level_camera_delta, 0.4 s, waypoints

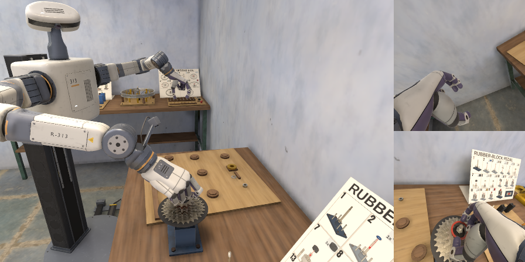R -35 383 514, 19 92 34, 89 -2 -45, 23, tips 16 21 107, 17 73 108, 6 44 66, -10 42 59, -22 41 54. L -88 290 1277, 1 100 -1, -95 1 -31, 55, tips 15 -12 124, 24 -82 125, 7 -82 125, -10 -40 66, -21 -39 59. Base. Camera 526, 0 36 93, 100 0 0

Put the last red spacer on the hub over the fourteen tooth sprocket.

R500507500500500500485t500503499i500497499m500500500r500499500l501499501 L500501500500500500501t500500500i500500500m500500500r500500500l500499500 B500499500
